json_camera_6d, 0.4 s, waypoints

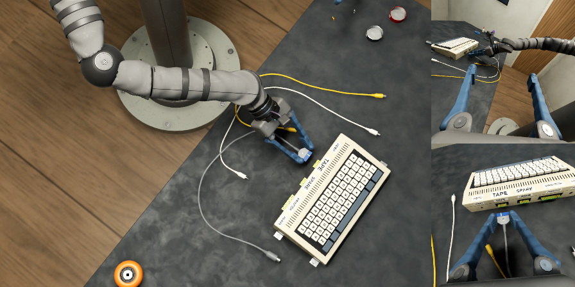R 225 21 1457, 63 63 46, -61 76 -21, 29. L 248 -396 1392, -53 85 -4, -85 -53 -8, 124. Camera 1440, -3 -29 -96
{"right": {"position": [0.225, 0.021, 1.457], "rotation": [0.484, 0.145, -0.863, -0.608, 0.765, -0.213], "gripper": 0.029}, "left": {"position": [0.248, -0.396, 1.392], "rotation": [0.087, 0.011, -0.996, -0.846, -0.527, -0.080], "gripper": 0.124}}

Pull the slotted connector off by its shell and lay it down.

{"right": {"position": [0.209, 0.012, 1.463], "rotation": [0.492, 0.145, -0.858, -0.600, 0.771, -0.214], "gripper": 0.001}, "left": {"position": [0.248, -0.396, 1.392], "rotation": [0.087, 0.011, -0.996, -0.847, -0.526, -0.080], "gripper": 0.124}}
